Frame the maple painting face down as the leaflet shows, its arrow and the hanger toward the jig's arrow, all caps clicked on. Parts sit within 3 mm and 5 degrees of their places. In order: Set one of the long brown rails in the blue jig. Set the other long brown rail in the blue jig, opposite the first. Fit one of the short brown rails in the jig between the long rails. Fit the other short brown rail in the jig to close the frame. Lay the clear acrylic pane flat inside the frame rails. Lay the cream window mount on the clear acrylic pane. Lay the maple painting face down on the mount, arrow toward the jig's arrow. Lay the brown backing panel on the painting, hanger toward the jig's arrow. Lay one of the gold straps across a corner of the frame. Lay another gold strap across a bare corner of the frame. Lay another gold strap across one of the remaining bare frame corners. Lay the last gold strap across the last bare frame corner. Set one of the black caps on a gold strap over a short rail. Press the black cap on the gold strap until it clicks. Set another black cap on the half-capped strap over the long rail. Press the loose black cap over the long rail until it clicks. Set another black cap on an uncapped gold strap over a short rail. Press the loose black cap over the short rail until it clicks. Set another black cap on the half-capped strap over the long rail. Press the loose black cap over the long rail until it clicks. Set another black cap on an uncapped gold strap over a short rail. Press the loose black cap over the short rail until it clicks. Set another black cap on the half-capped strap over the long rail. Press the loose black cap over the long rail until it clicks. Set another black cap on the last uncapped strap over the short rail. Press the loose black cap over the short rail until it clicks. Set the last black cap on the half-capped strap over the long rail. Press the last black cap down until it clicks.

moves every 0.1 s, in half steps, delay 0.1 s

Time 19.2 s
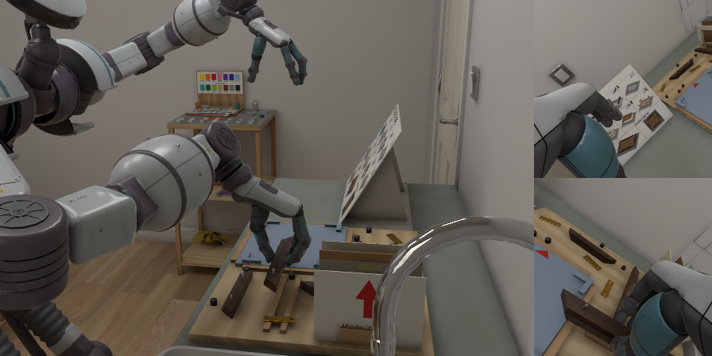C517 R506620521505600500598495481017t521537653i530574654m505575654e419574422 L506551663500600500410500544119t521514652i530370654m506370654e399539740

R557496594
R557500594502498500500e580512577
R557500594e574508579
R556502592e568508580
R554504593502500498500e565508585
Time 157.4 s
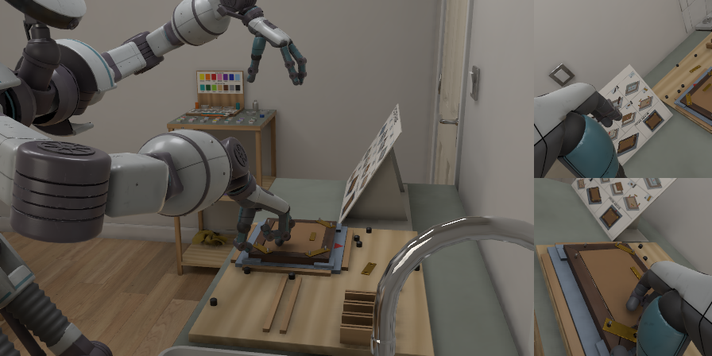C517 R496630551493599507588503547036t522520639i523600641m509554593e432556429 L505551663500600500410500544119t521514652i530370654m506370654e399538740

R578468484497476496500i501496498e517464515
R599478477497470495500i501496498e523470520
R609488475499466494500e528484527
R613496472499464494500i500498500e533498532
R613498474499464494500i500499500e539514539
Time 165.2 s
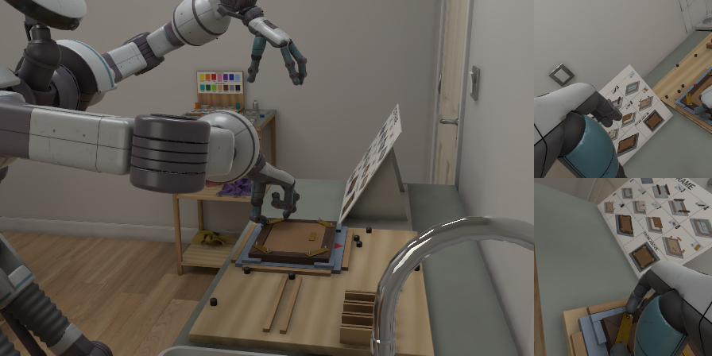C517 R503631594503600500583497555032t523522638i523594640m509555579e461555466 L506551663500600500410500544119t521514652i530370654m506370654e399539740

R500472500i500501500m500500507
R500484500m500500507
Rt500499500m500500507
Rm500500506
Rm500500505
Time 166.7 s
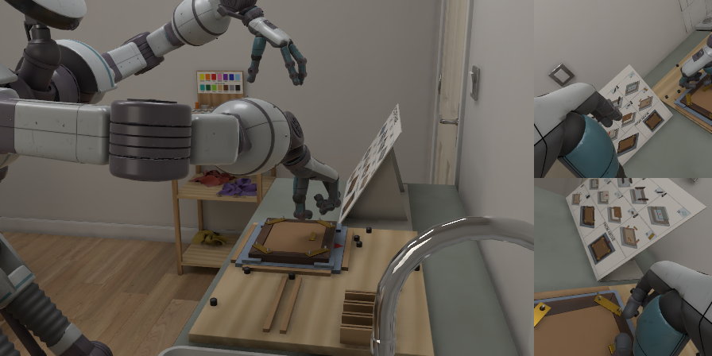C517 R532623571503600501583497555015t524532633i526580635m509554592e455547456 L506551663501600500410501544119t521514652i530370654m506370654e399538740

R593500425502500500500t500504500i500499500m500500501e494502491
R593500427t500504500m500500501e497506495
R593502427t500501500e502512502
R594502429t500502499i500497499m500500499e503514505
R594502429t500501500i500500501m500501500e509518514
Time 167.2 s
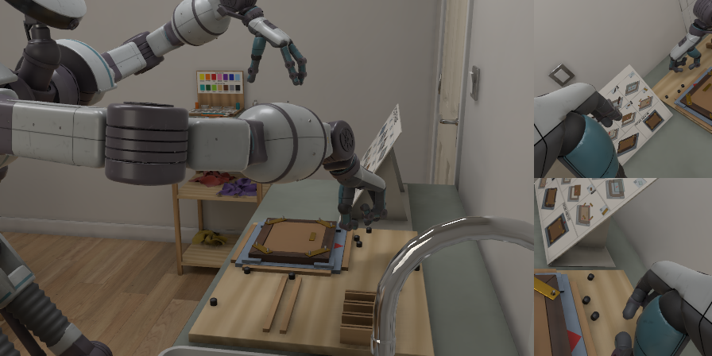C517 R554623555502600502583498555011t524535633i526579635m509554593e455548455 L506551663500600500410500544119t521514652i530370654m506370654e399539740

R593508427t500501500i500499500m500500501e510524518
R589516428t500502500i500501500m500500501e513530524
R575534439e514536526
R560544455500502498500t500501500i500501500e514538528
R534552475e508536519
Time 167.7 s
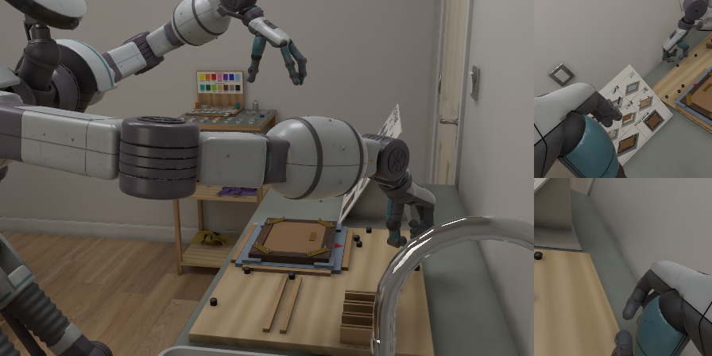C517 R575628538502600502583498555008t524538633i526578635m509554593e458554461 L506551663500600500410500544119t521514652i530370654m506370654e399539740

R512544491e504526511
R498530500
hold
hold
R500500500500500500500
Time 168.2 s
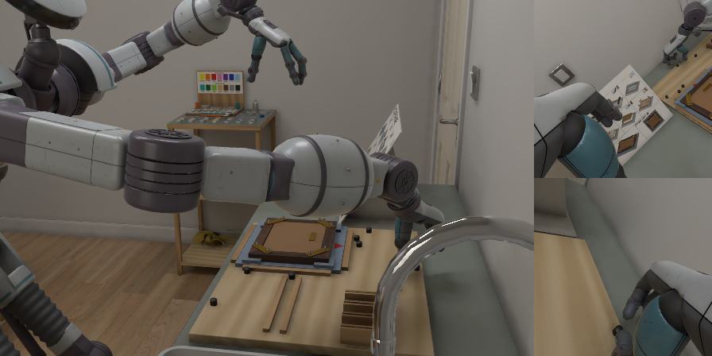C517 R578635536502600501584497555008t524538633i526579635m509554593e459560463 L506551663500600500410500544119t521514652i530370654m506370654e399538740

hold
hold
R500510500
R500518500
R500524502
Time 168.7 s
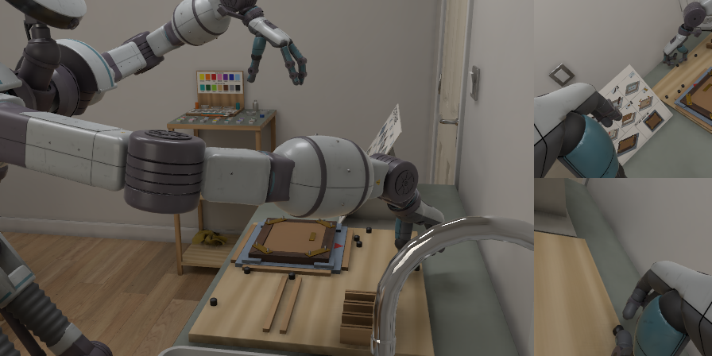C517 R578636536502600502584497555008t524538633i526579635m509554593e459561463 L506551663500600500410500544119t521514652i530370654m506370654e399538740

R500520502
R500516502
R500512500
R500508500
hold
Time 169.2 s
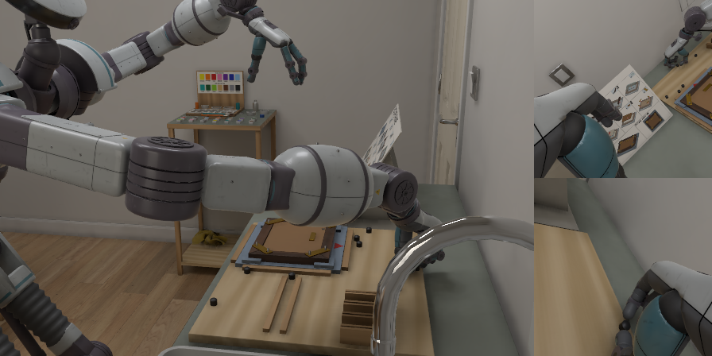C517 R578640536502600502584497555008t524538633i526579635m509554593e459564464 L506551663500600500410500544119t521514652i530370654m506370654e399538740

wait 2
Rt500503500i500497500
Rt500504500i500496500
hold
Rt500503500i501496500
Rt500503500i501496500
Ri501496500
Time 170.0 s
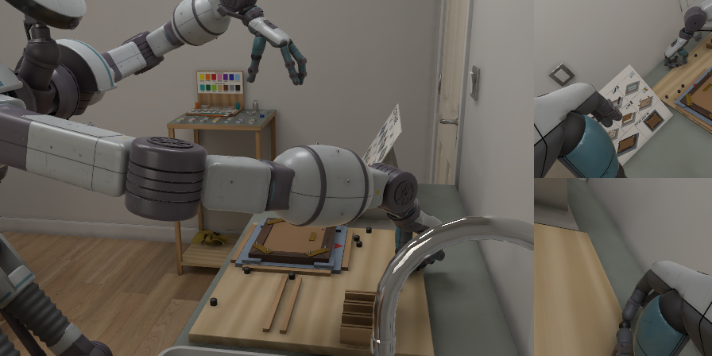C517 R578640536502600502584497555003t524541633i527575635m509554593e459564464 L506551663500600500410500544119t521514652i530370654m506370654e399538740

Rt500499500i499500500
Rt500501499i500498499m500500498
Rt501504498i501496498m500499496
Rt501505498i501495498
R497492505t501506498i501494498m500500496
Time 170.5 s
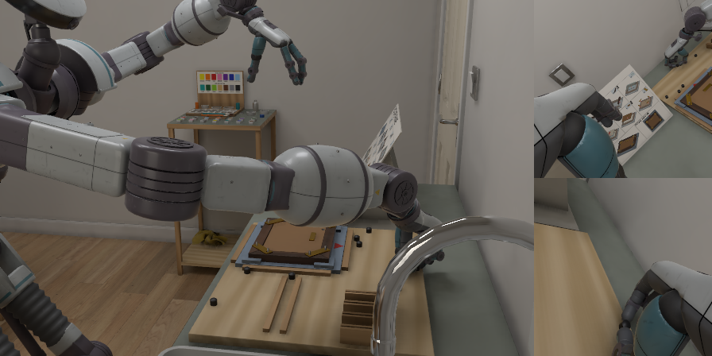C517 R578640536502600502584497555001t524542632i527573634m509554591e459564464 L506551663500600500410500544119t521514652i530370654m506370654e399538740

R490474510500498500500m500500496
R477454527t501506498m500500496e497464486
R461444547500496500500m500500496e497454486
R445446567i501494498m500500496e500454490
R433460579500494502500e498462492
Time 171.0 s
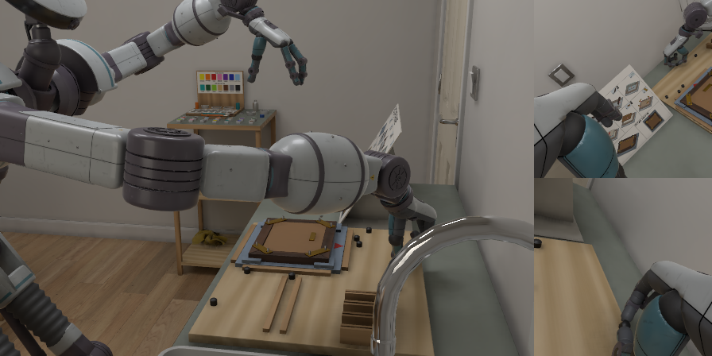C517 R574633541503600502583497556000t524543632i527572635m509554585e459558462 L506551663500600500410500544119t521514652i530370654m506370654e399538740

R426478587500494502500t501506498m500500496
R425490591500494502500
R425496591500494500500
R425500591500494500500m500502499e510486516
R425500591500494502500e510486520
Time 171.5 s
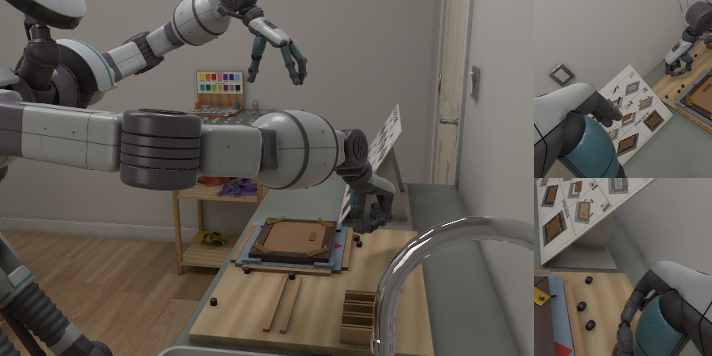C517 R556627562503600502580497560000t524543633i527572635m509554580e459551461 L506551663500600500410500544119t521514652i530370654m506370654e399538740

R423500592500492502500e514490526
R427500589e514496528
R431502582500494500500e514498528
R445504567
R461510547500496502500
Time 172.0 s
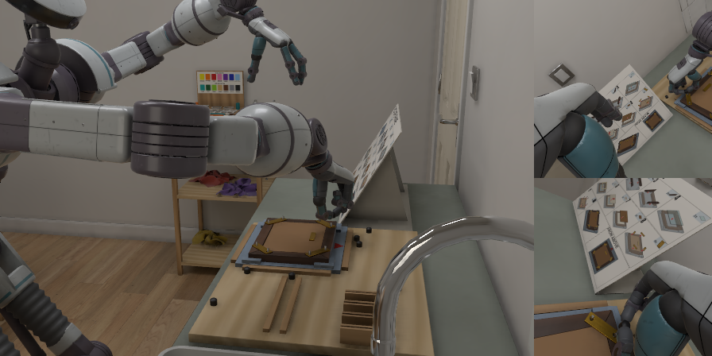C517 R536627587503600502577497564001t524543633i527572635m509556579e462549469 L506551663500600500410500544119t521514652i530370654m506370654e399538740

R477510527
hold
R498502502
hold
hold
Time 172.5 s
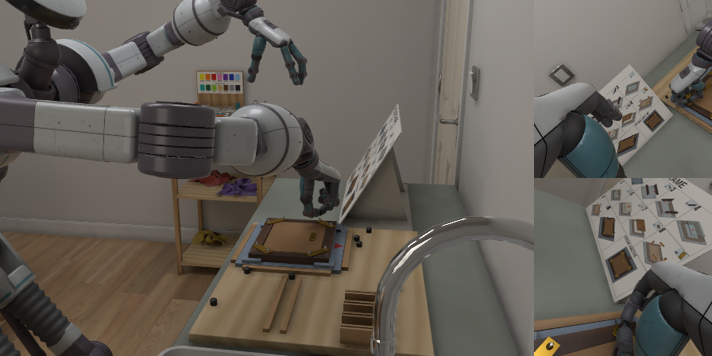C517 R531628592502600502576497565001t524543633i527572635m509556579e463550471 L506551663500600500410500544119t521514652i530370654m506370654e399538740

hold
R500504500500500498500
R500510500
R498512500
R500510500
R500510500500500498500
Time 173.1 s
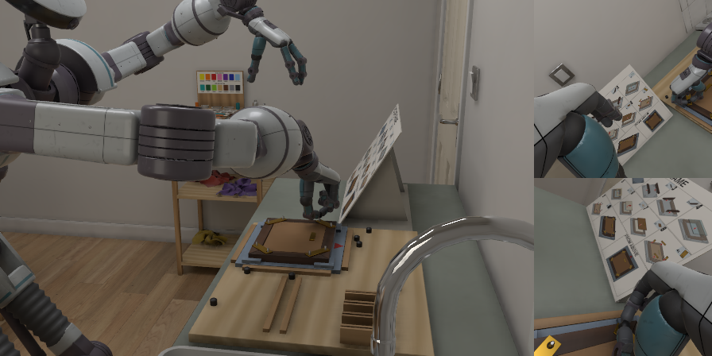C517 R531630592503600502576497565001t524543633i527572635m509556579e463551471 L506551663500600500410500544119t521514652i530370654m506370654e399538740

R500510500
hold
hold
hold
Rt500503499i500497498
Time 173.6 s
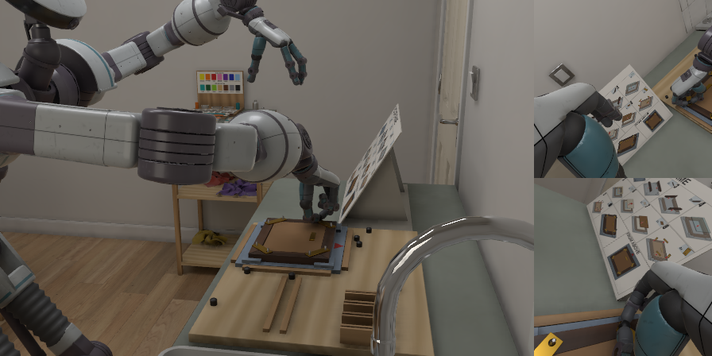C517 R531632592504600502576496565001t524543633i527572635m509556579e463553471 L506551663500600500410500544119t521514652i530370654m506370654e399538740

Rt500500499i500499500
Rt500499500i500501500
hold
Rt500499500i500501500
Ri500501500
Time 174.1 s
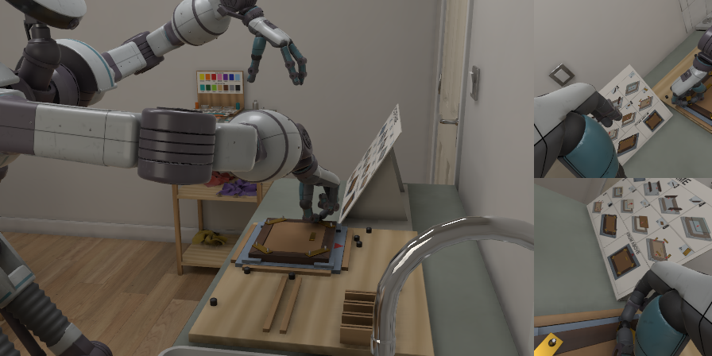C517 R531632592504600502576496565003t524541633i527573636m509556579e463553471 L506551663500600500410500544119t521514652i530370654m506370654e399538740

Rt501495500i500505499
hold
Rt500497500m500499503
Rt499500500i499501500m500499508
R500498500i499501501m500498509
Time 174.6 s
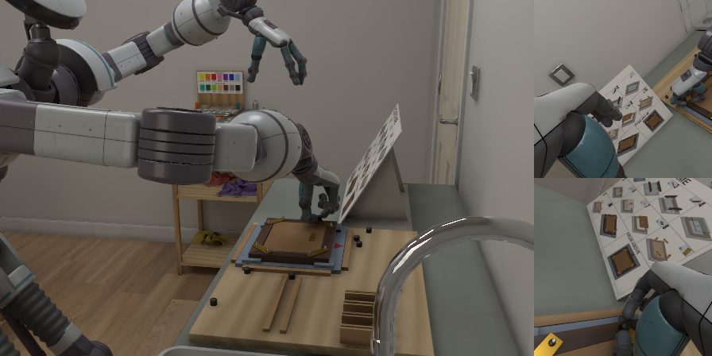C517 R531632592504600502576496565010t525537633i527578635m509555580e463553471 L506551663500600500410500544119t521514652i530370654m506370654e399538740

Rm500500509
R500490500
R500480500m500501504
R494476493496500503500m500500502e500474498
R483484485493498508500e496470493
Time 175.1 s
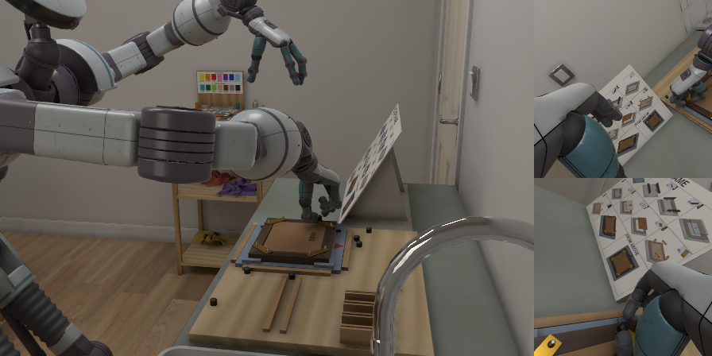C517 R531630592504600502576496565009t524537633i526579636m509555592e463552470 L506551663500600500410500544119t521514652i530370654m506370654e399538740

R480496482493498508500e496478493
R485510487495500505500
R492520493
R498526498498500502500
R498532498
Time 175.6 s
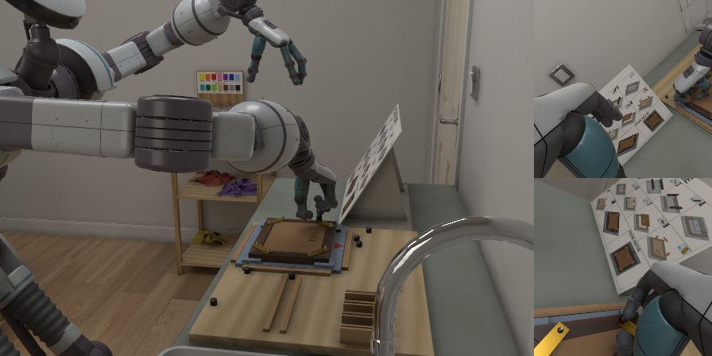C517 R528629589500600498576502566009t524537633i526578634m509554593e463548469 L505551663500600500410500544119t521514652i530370654m506370654e399538740

R498538498
R497540496
Ri499503505
Ri498504507
Ri498505508
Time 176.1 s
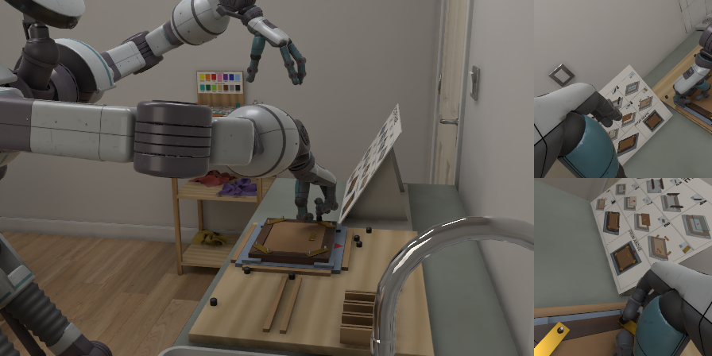C517 R528630589500600499576500566008t524537633i527576631m509554593e463550469 L505551663501600500410501544119t521514652i530370654m506370654e399538740

hold
R495534495i498506509
R497518495i498507509
R499498494i498508509e500486500
R505488483e496478493
R517482464498498502500i498507505e490478480
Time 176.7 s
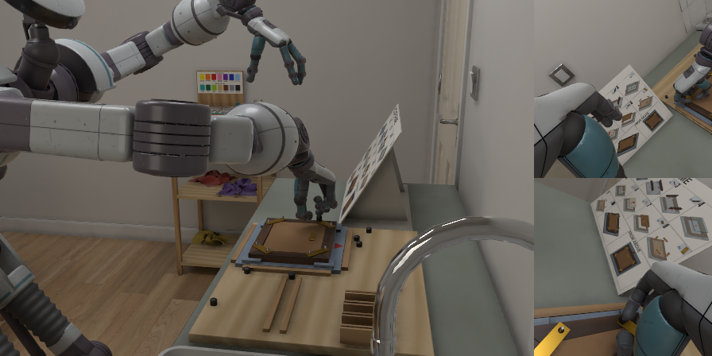C517 R528628588500600499575501566008t524538633i526578637m509554593e462549469 L505551663501600500410500544119t521514652i530370654m506370654e399538740

R532488436i499505502
R541500414500496500500i500499497
R545510401502496500500i501495495
R548510398502494500500i501495495e468512445
R549510400502494500500e469508451
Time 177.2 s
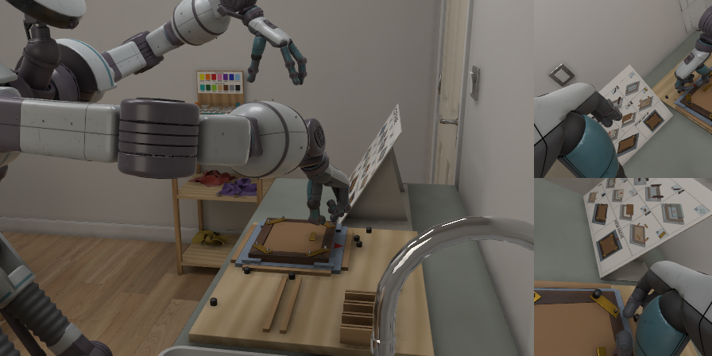C517 R535627572500600498574501567010t524537633i525582638m509554593e457548459 L506551663501600500410501544119t521514652i530370654m506370654e399538740

R549510402502496498500e473512459
R547510400502496498500e473518461
R546510398502496498500e477524466
R548512398502496500500e477526470
R549512400502496500500e481528477
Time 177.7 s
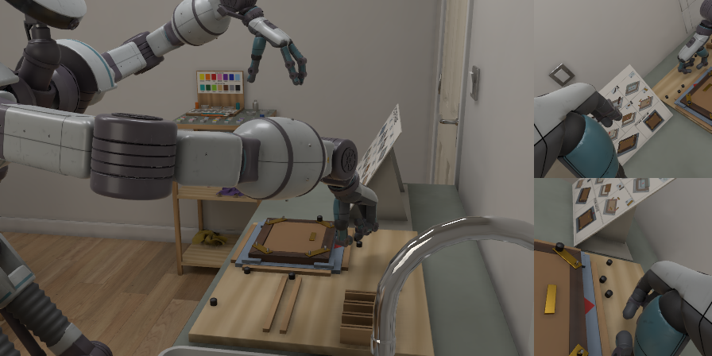C517 R547629547501600500571499571009t524537633i526579635m509554593e450552449 L506551663500600500410500544119t521514652i530370654m506370654e399539740

R547512402502494498500e484530481
R547510402502494498500e485528485
R542512407e490528490
R538510418502498500500e493524495
R527516443
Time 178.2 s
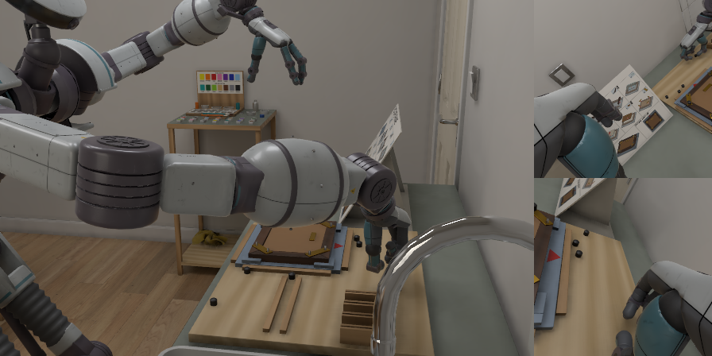C517 R559632522501600502567498574009t524537633i526579635m509554593e446559444 L506551663501600500410500544119t521514652i530370654m506370654e399538740

R517520466500498498500
R507516486
hold
hold
R500500500
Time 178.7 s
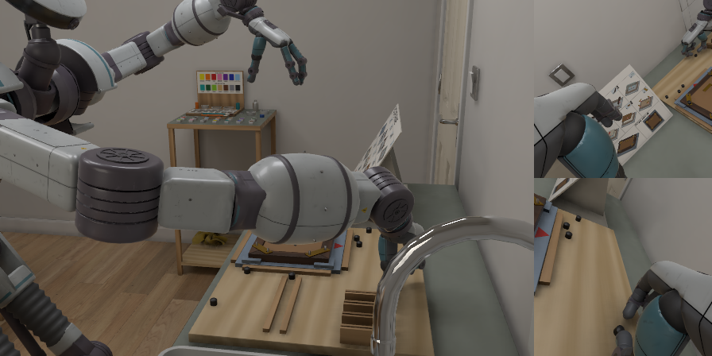C517 R563636513502600502566497575009t524537633i526579635m509554593e446563444 L506551663500600500410500544119t521514652i530370654m506370654e399538740

hold
R500506500
R500512500
R500518500
R500518498
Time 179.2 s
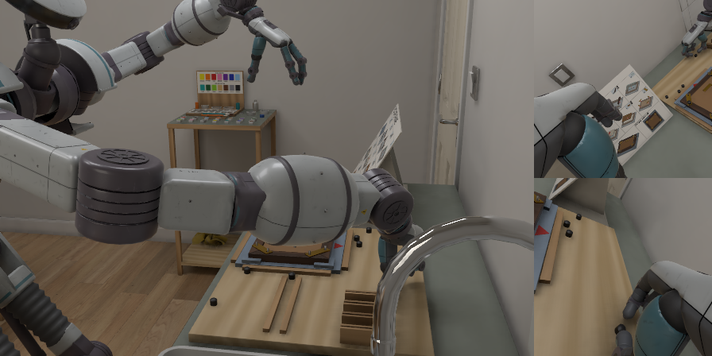C517 R563637513502600502567497575009t524537633i526579635m509554593e446564444 L506551663500600500410500544119t521514652i530370654m506370654e399538740

R500516498
R500514498
R500510500
hold
hold
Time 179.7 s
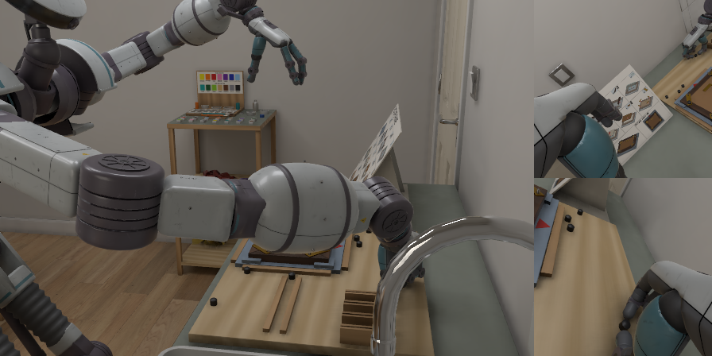C517 R563640513502600502567497575009t524537633i526579635m509554593e446566445 L506551663500600500410500544119t521514652i530370654m506370654e399538740

R500504500t500498500
Rt501501499i501497499m500500499
Rt501504498i501495498m500499496
R498500502t501506498i501493497
R494486511t501505499m500500496
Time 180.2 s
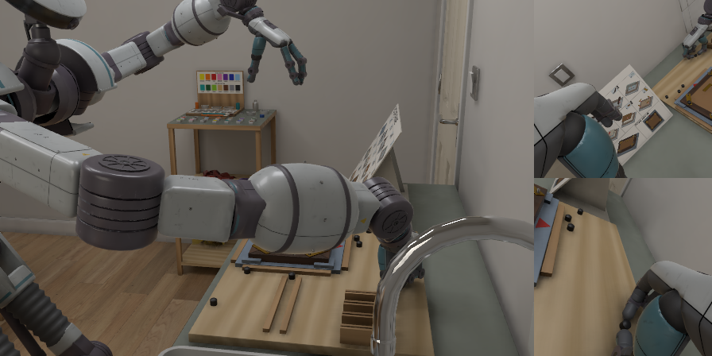C517 R563641513502600502567497575003t525540631i527574633m509554589e446566445 L506551663500600500410500544119t521514652i530370654m506370654e399538740

R489472527t500504500i500496500m500500496
R481470555m500500496e504470501
R470478582t500504499i500496499m500500496e512470508
R464482602t501505498i501495498m500500496e515470513
R461486606t501506498i501494498m500500496e518474519
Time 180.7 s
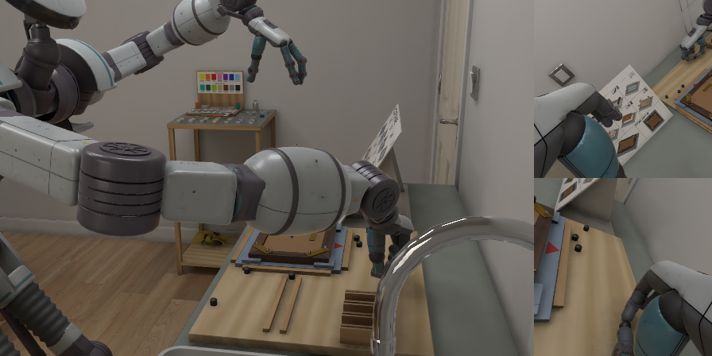C517 R558635526502600502567497575000t524542632i527572634m509554584e447561445 L505551663500600500410500544119t521514652i530370654m506370654e399538740

R462482610m500500497e519472523
R459484609m500501497e522474528
R459484609i501494498e525476534
R459484609m500502498e529476539
R459484609e529478543
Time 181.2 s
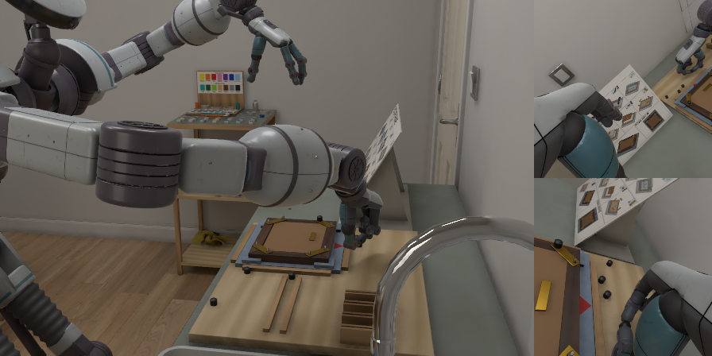C517 R548631553502600502567497574000t524543632i527572634m509555579e452554451 L506551663500600500410500544119t521514652i530370654m506370654e399538740

R459486607e527480543
R464484600e528482547
R467488589e526488546
R476496568e520494537
R483504546
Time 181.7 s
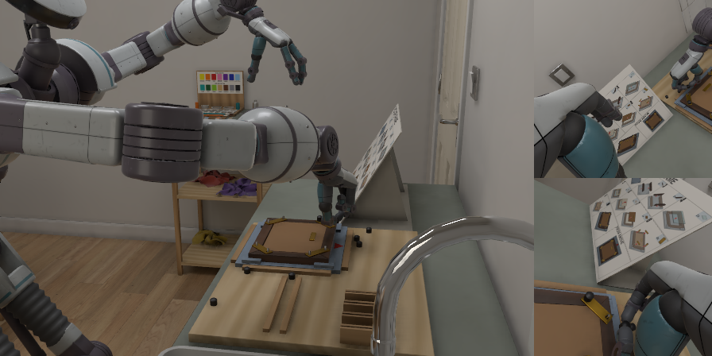C517 R539628578502600502567497575001t524543632i527572635m509556578e459549462 L506551663500600500410500544119t521514652i530370654m506370654e399538740

R492506522
hold
hold
R500500498
hold
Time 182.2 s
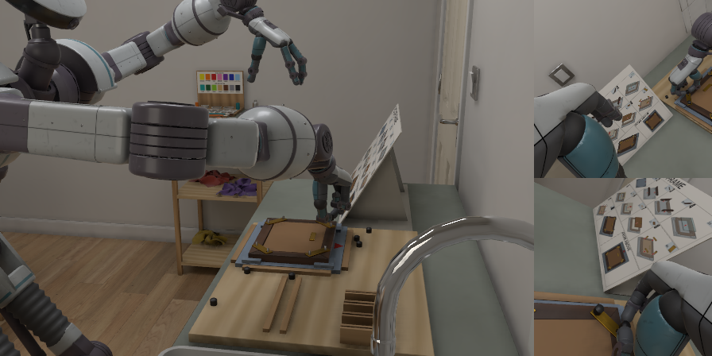C517 R538628582502600502567497575001t524543632i527572635m509556578e461549466 L506551663500600500410500544119t521514652i530370654m506370654e399538740

R500502500
R500508502
R500512502
R500512500
R502510500
R500510500
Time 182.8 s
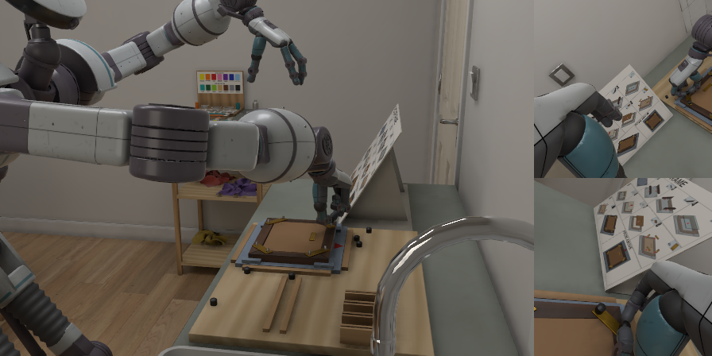C517 R538630583502600502566497575001t524543632i527572635m509556578e461551466 L506551663500600500410500544119t521514652i530370654m506370654e399538740

R500510500
hold
hold
hold
Rt501504499i501496498
Rt500501500i500499500
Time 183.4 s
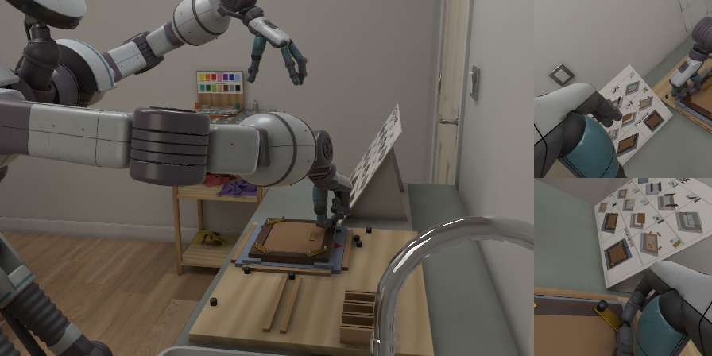C517 R538632583502600502566497575001t524543632i527572635m509556578e461552466 L506551663500600500410500544119t521514652i530370654m506370654e399538740

R500498500t500499500i500501500
hold
Rt500499499i500501499
Ri500501500
Rt500496500i499504500
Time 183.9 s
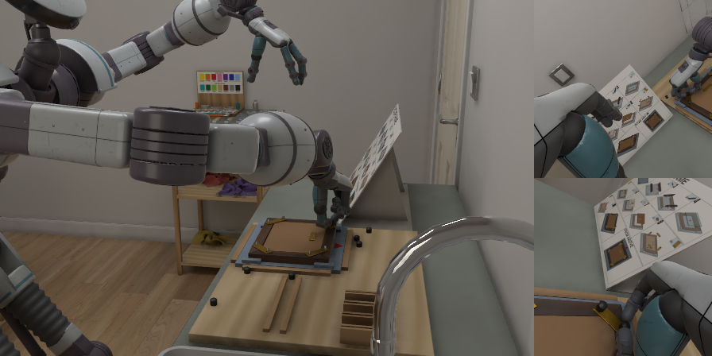C517 R538631583502600502567497575003t524541632i527573635m509556578e461552466 L506551663500600500410500544119t521514652i530370654m506370654e399538740

hold
Ri499503500m500499503
Rt500500501i500502500m500498508
Rm500498509
Rm500499509
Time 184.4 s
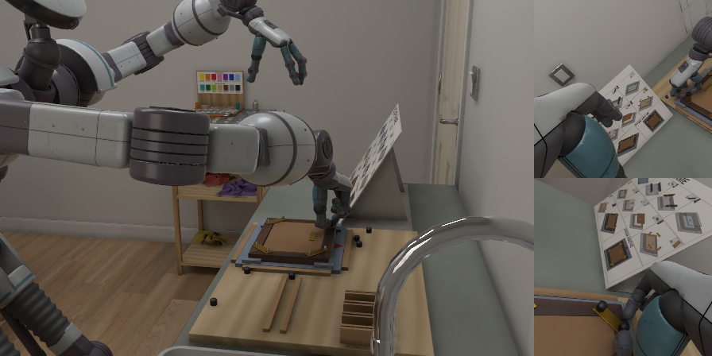C517 R538631583502600502567497575008t524537632i526578635m509555582e461552466 L506551663500600500410500544119t521514652i530370654m506370654e399538740

R500494500m500500506
R498482498m500501504
R495474495498500500500m500501503
R487482484495500503500
R482494481491500506500e497478495
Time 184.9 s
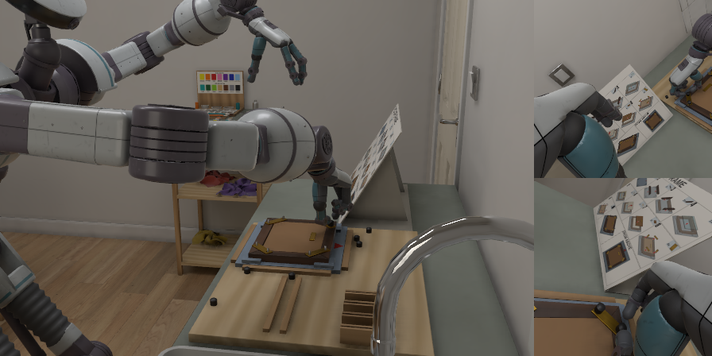C517 R537629582502600502567497575008t524538633i526578635m509554592e461550466 L506551663500600500410500544119t521514652i530370654m506370654e399538740

R484508483e500486498
R492516491496502503500
R495526495
R498528498498500500500
R498536498i499501502
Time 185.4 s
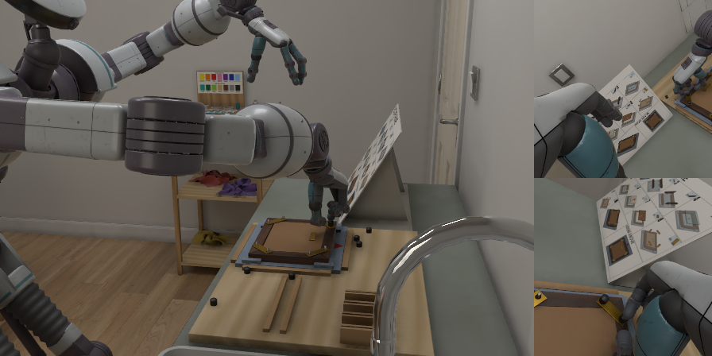C517 R534629579500600498567501574008t524538633i527578633m509555593e460548464 L505551663501600500410500544119t521514652i530370654m506370654e399539740

R500540498i499502504
Ri499503505
R497536496i498504507
Ri498505508
Ri498506509
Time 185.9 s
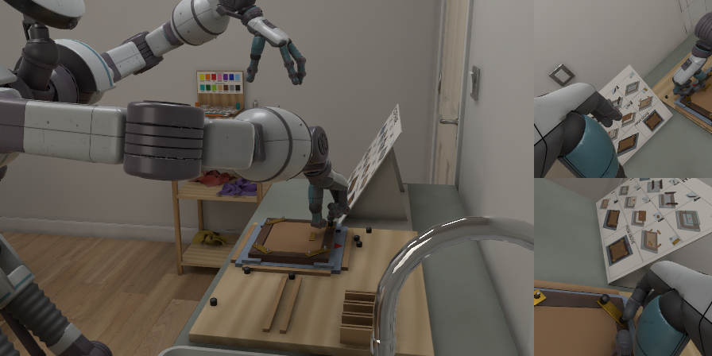C517 R535630579501600499567500574007t524538633i527576631m509555593e460549464 L505551663501600500410501544119t521514652i530370654m506370654e399539740

Ri498507509
R497520495i498508509
R495500495
R488488484i498508508e494480489
R478482472496496503500i498507505e484476473
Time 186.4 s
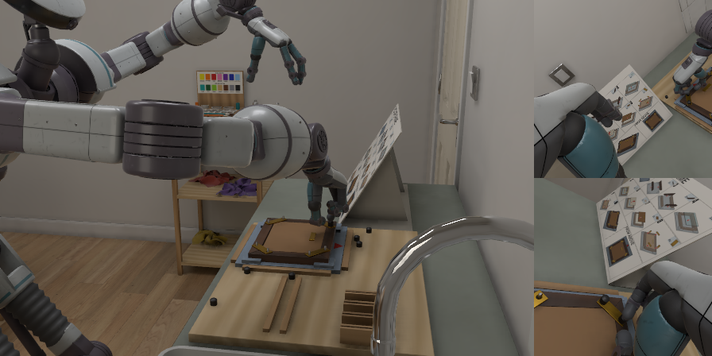C517 R534628579501600499567501574008t524538633i526579638m509555593e460549464 L505551663501600500410500544119t521514652i530370654m506370654e399539740

R458488445498494502500e469480447
R439498425500492500500i501498497
R428504411502492500500i501495495
R426508411502492500500i501495495e432504408
R428510411502492502500e429500415
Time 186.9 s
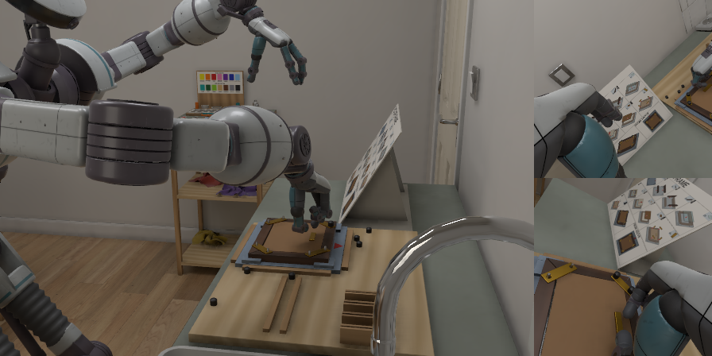C517 R521627562501600499563501578009t524538633i526581637m509555593e450546449 L505551663501600500410501544119t521514652i530370654m506370654e399538740

R429510413500490502500e426500419
R428510411500490502500e417504417
R426510411502490502500e415508424
R426510409502490502500e409504425
R428508409502492502500e404506430
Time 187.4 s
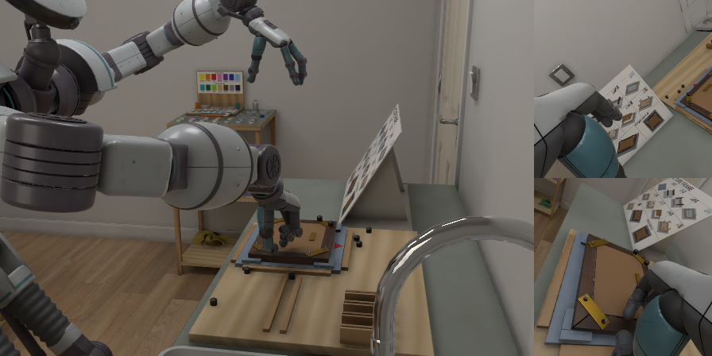C517 R503629540501600500556499583009t524538633i526579636m509555593e430547427 L506551663501600500410501544119t521514652i530370654m506370654e399538740

R426512411502492502500e401508435
R428508411502490500500e396508440
R426512411500490500500e395508446
R428508411500492502500e389508450
R431510416502492502500e393506457
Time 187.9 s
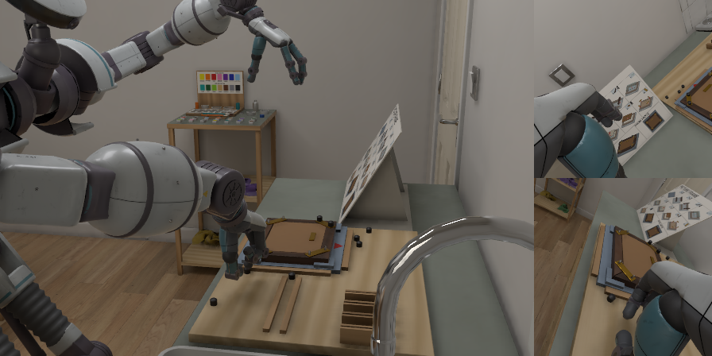C517 R484632518502600501550498587009t524538633i526579636m509555593e404548411 L506551663501600500410501544119t521514652i530370654m506370654e399538740

R437510423502492502500
R455516442500494502500
R472518463500496502500
R488518482
hold
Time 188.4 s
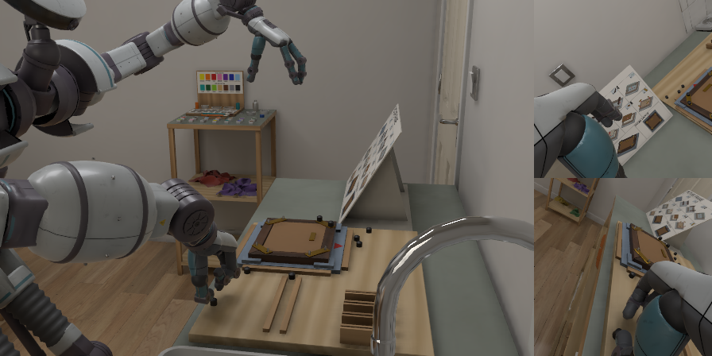C517 R472635503502600503545497589009t524538633i526579636m509555593e383551403 L505551663501600500410501544119t521514652i530370654m506370654e399539740

hold
R500500500
hold
R500504498
R500512498
R500520498500498500500
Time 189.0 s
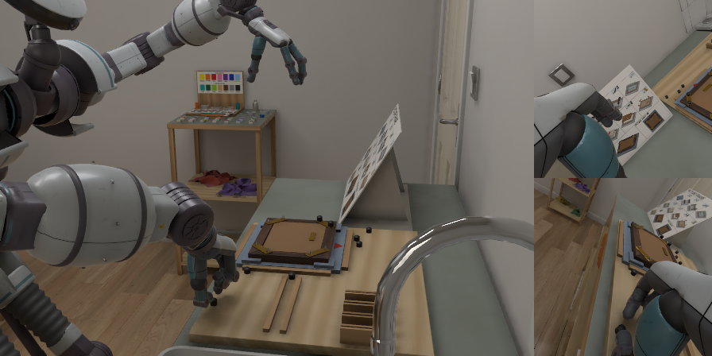C517 R472636502501600503545497589009t524538633i526579636m509555593e382551403 L506551663500600500410500544119t521514652i530370654m506370654e399539740

R500522500
R500518500
hold
Rt500497500
Rt500500499i500497499m500500499
Rt501503498i501495498m500499496
